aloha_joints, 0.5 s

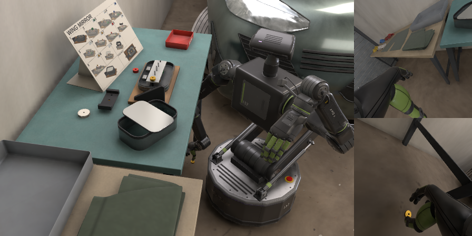R joints 25 37 -124 67 -156 59 11, 110 -407 74, -1 0 -100, -8 -100 0, 40, tips 15 19 124, 24 74 126, 6 74 125, -10 40 66, -22 39 60. L joints 126 55 -68 75 84 -110 19, 457 382 953, 0 0 -100, -100 0 0, 96, tips 15 12 123, 21 -106 124, 4 -106 125, -13 -107 122, -28 -104 102. Torso joints 32. Base. Camera 1260 858 1791, -49 -60 -63, -78 63 1
[2.193, 0.956, -1.193, 1.308, 1.461, -1.913, 0.332, 1.00, 0.015, 0.012, 0.123, 0.021, -0.106, 0.124, 0.004, -0.106, 0.125, -0.013, -0.107, 0.122, -0.028, -0.104, 0.102, 0.429, 0.640, -2.162, 1.166, -2.719, 1.035, 0.193, 0.41, 0.015, 0.019, 0.124, 0.024, 0.074, 0.126, 0.006, 0.074, 0.125, -0.010, 0.040, 0.066, -0.022, 0.039, 0.060, 0.032, 0.000, 0.000, 0.000]

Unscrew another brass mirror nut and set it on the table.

[2.192, 0.956, -1.193, 1.309, 1.461, -1.913, 0.332, 1.00, 0.015, 0.012, 0.123, 0.021, -0.106, 0.124, 0.004, -0.106, 0.125, -0.013, -0.107, 0.122, -0.028, -0.104, 0.102, 0.316, 0.539, -2.151, 0.938, -2.721, 0.929, 0.209, 0.41, 0.015, 0.020, 0.124, 0.023, 0.074, 0.126, 0.006, 0.075, 0.125, -0.010, 0.040, 0.066, -0.021, 0.039, 0.059, 0.032, 0.000, 0.000, 0.000]
